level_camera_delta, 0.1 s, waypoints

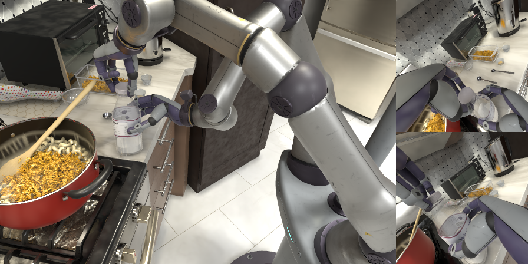R -157 485 626, -88 35 -32, -35 -1 94, 62, tips 18 9 137, 26 88 138, 5 87 138, -15 84 134. L -168 380 617, -2 100 1, 79 2 -61, 30, tips 22 -26 136, 25 -77 138, 5 -69 136, -11 -28 71. Camera 579, 4 64 77, 100 -6 0

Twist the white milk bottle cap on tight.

R499500498500499500485t499510500i501494500m499494499r499499500 L500508502499505499485t497470490i499518495m500510496r500500501
